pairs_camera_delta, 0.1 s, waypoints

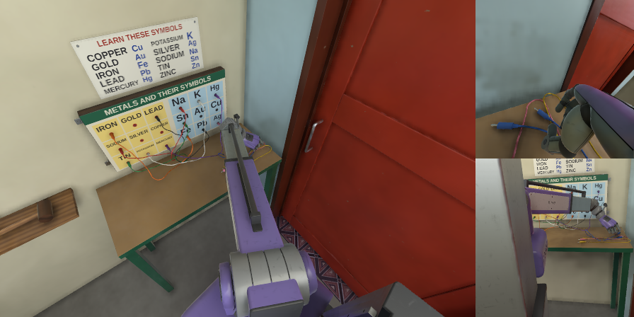R 84 -77 1160, 8 31 95, 97 19 -14, 10, tips 17 27 104, 18 68 106, 7 36 87, -9 32 79, -18 32 70. Base. Camera 855, 0 -67 -74

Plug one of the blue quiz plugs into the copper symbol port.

position x=+18 y=-1 z=+26 rotation rx=+2.1 ry=+2.3 rz=+5.0 grip=-4 thumb thumb_x=+1 thumb_y=+3 thumb_z=-2 index index_x=+1 index_y=-5 index_z=-2 middle middle_x=+0 middle_y=-1 middle_z=-3 ring ring_x=+0 ring_y=-1 ring_z=-3 little little_x=+1 little_y=+0 little_z=-1 | base forward=+0 left=+0 turn_left=+0.0
